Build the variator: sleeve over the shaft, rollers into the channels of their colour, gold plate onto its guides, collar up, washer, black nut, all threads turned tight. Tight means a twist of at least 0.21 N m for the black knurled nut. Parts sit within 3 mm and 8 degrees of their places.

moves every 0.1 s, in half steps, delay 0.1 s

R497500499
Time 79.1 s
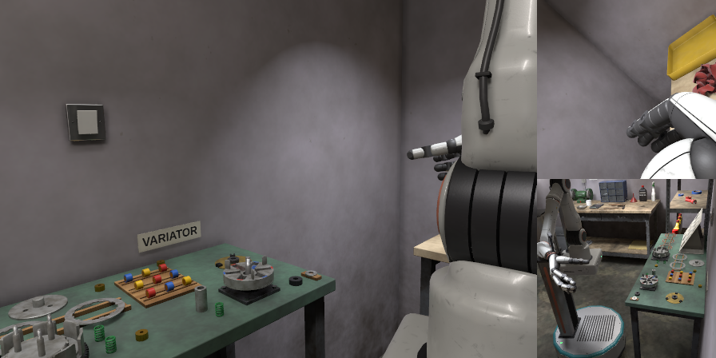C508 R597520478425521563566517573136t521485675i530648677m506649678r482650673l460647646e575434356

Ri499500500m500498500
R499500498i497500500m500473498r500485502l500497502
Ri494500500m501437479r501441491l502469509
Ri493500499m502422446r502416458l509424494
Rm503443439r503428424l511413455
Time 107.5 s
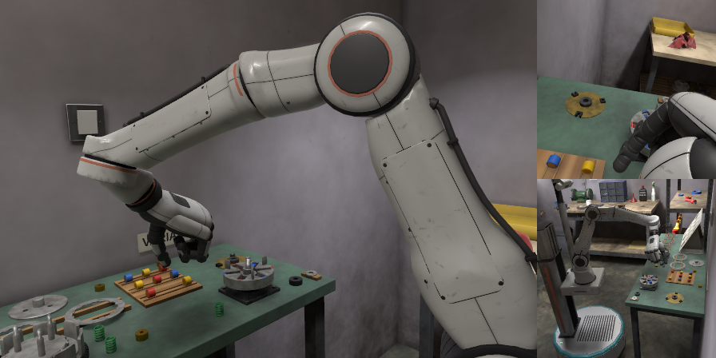C508 R449569444474591533581501559008t530546677i530588678m509562605r486556594l470554588e532485360

R463542502499482503500
R483522503499490503500
hold
R503498501
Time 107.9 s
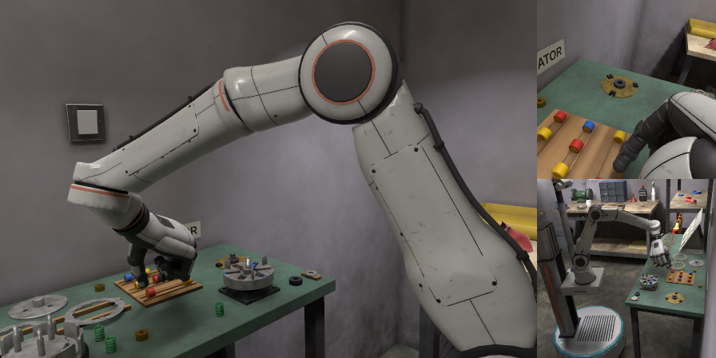C508 R442576444470591530573501568008t530546677i530588678m509562605r486556594l470554588e530486361

hold
hold
hold
hold
R504498502
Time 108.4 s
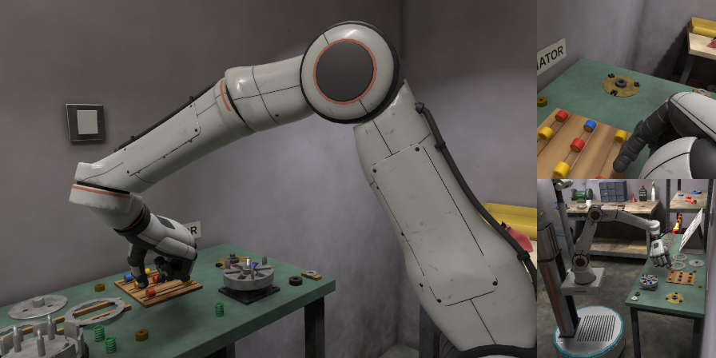C508 R442576444470590530573502568008t530546677i530588678m509562605r486556594l470554588e530486361

hold
hold
hold
R498508504
R492520510501498502500
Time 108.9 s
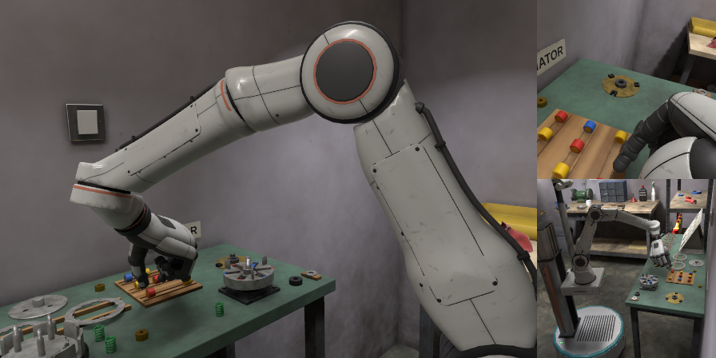C508 R442577445470590530573502568008t530546677i530588678m509562605r486556594l470554588e529487361

R491524513
R493520511
R494516509
R497510507
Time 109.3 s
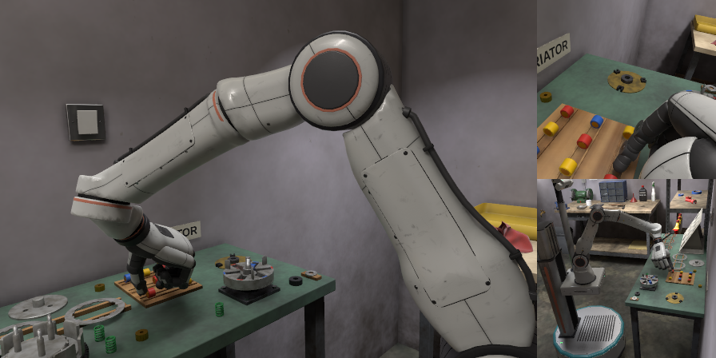C508 R439582447469590530572502569008t530546677i530588678m509562605r486556594l470554588e526488363

R499504503
hold
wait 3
Rt498502501i500498500
Ri501495499
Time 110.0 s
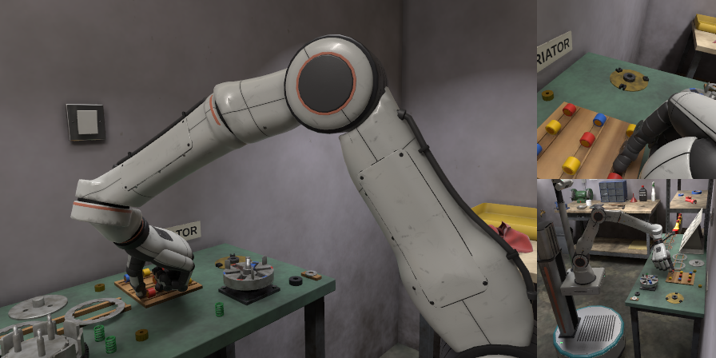C508 R439583448469590530572502569008t530546677i530588678m509562605r486556594l470554588e526489363

Rt499503500
Rt500506499i500495498
Rt501506499i500495498
Ri499495498
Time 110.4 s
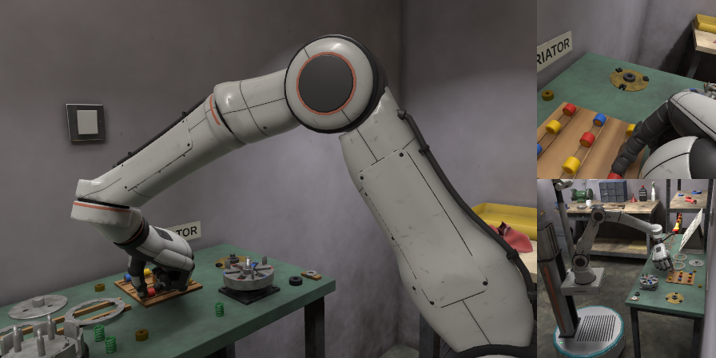C508 R439583448469590530572502569002t528549678i531583677m509562605r486556594l470554588e526489363

Rt501506499
Ri499495498
Rt502507499
Rt502508498
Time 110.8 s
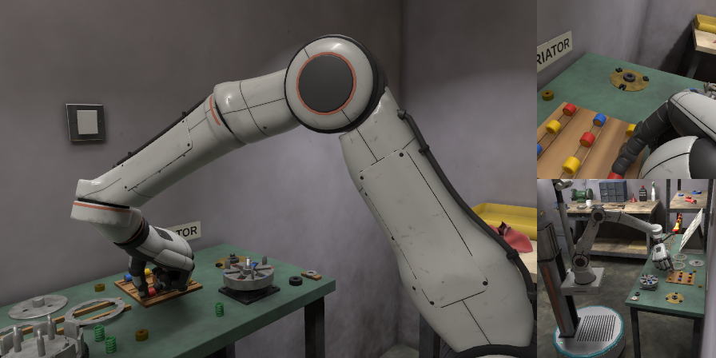C508 R439583448469590530572502569001t529550678i530583677m509562605r486556594l470554588e526489363

Rt502509498
hold
R503494501
R511474503
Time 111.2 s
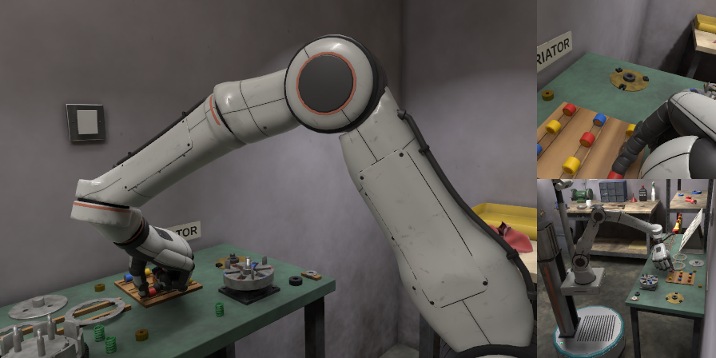C508 R439583448469590530572502569000t529552678i530584677m509562605r486556594l470554588e526489363

R526450507499498498500
R553442514
R580444523499498498500
R598450528
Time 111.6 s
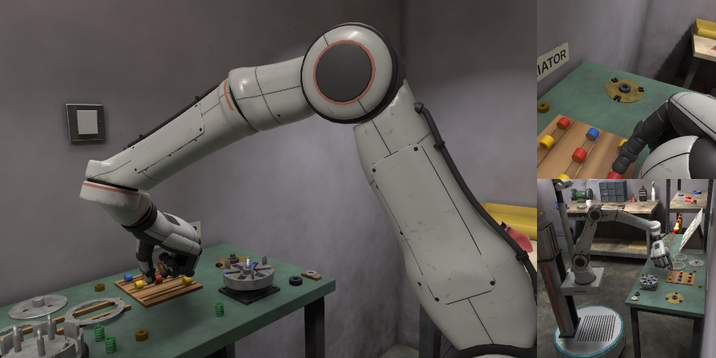C508 R445574449469590529572502570000t529552678i530584677m509562605r486556594l470554588e532485362

R601458529501498497500
R604468529501496497500
R605474528
R605484528501498497500
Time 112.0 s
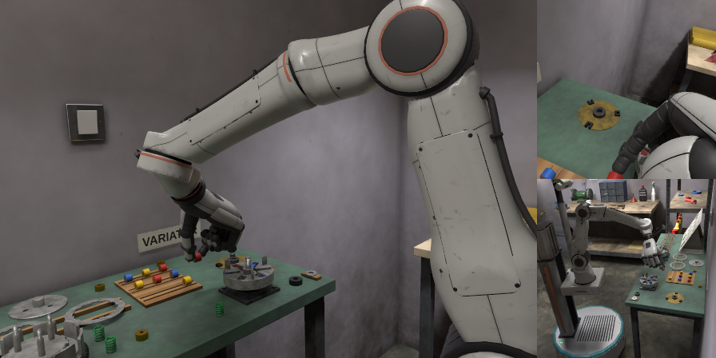C508 R466565456469591528570501572000t529552678i530584677m509562605r486556594l470554588e549480356

R596498525
R567516517501500497500
R537528510
R514522503
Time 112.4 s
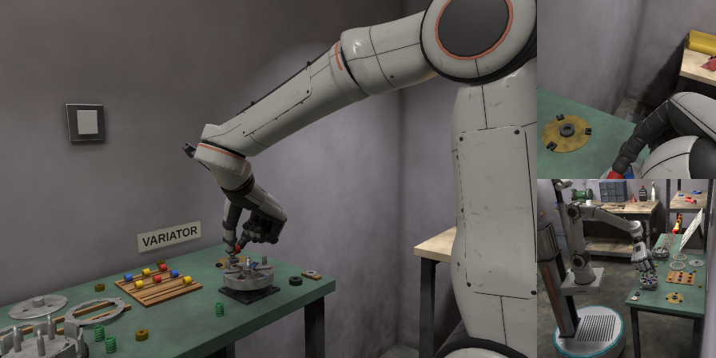C508 R487566461469591528568501573000t529552678i530584677m509562605r486556594l470554588e560478350

hold
hold
R500498500499500498500
hold
